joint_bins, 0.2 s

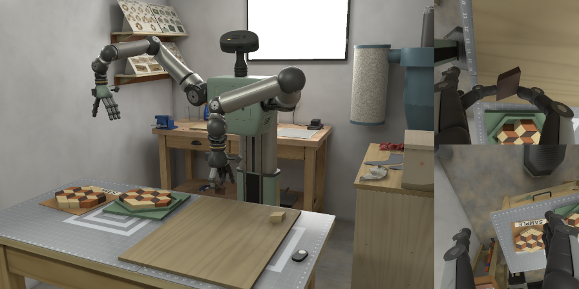R joints -10 137 2 93 -74 45 15, 446 -533 1273, 0 0 -100, 0 100 0, 126, tips 0 -75 145, 23 74 147, 0 74 147, -23 74 147. L joints 113 32 -118 110 -69 12 -5, 498 166 1054, 0 1 -100, 99 17 1, 29, tips 0 25 129, 23 -85 142, 0 -21 131, -23 -85 142. Torso joints 836. Base. Camera 1684 994 1570, -80 -56 -23, -57 82 -2

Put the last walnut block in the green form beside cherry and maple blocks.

128 128 128 129 128 127 128 255 128 128 128 128 128 128 128 128 128 128 128 128 123 102 132 108 131 134 116 29 128 128 128 128 128 128 128 128 128 128 130 129 129 128 128 128
